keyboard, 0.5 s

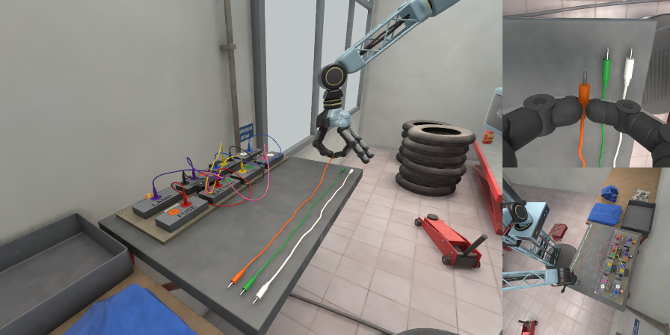R 291 319 822, 10 99 -8, 79 -13 -60, 2, tips 0 -16 159, 30 113 167, 0 10 160, -30 114 166. Base. Camera 378, -2 39 92, 100 5 0

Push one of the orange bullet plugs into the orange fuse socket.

> a74 r89 s36 k1 e21 j3 x2 index 0 -2 1 ring 0 -10 6
